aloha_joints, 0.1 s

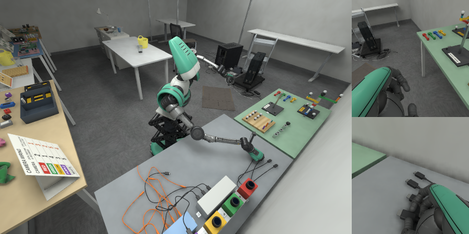R joints 62 17 -39 47 39 -43 46, 755 -152 786, 16 47 -87, 94 -34 -1, 6, tips 18 32 107, 18 60 108, 6 45 63, -10 43 56, -22 42 51. L joints 60 117 -55 131 -121 55 -69, 440 470 990, 44 -20 -88, -42 -91 0, 14, tips 17 -27 107, 17 -68 108, 6 -43 74, -10 -40 66, -21 -39 59. Torso joints 213. Base. Camera 407 -981 1748, -27 69 -68, 92 38 2
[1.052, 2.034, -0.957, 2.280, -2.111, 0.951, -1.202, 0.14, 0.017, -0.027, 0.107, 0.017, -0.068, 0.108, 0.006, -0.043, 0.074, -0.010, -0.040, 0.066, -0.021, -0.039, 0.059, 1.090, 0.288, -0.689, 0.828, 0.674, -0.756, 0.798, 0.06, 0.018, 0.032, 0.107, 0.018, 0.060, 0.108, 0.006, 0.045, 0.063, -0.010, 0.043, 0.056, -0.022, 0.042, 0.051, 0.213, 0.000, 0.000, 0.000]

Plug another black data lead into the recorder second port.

[1.052, 2.035, -0.957, 2.281, -2.111, 0.951, -1.201, 0.14, 0.017, -0.027, 0.107, 0.017, -0.068, 0.108, 0.006, -0.043, 0.074, -0.010, -0.040, 0.066, -0.021, -0.039, 0.059, 1.094, 0.303, -0.684, 0.872, 0.667, -0.792, 0.816, 0.00, 0.017, 0.036, 0.104, 0.019, 0.054, 0.105, 0.006, 0.044, 0.063, -0.010, 0.043, 0.056, -0.021, 0.042, 0.051, 0.213, 0.000, 0.000, -0.001]
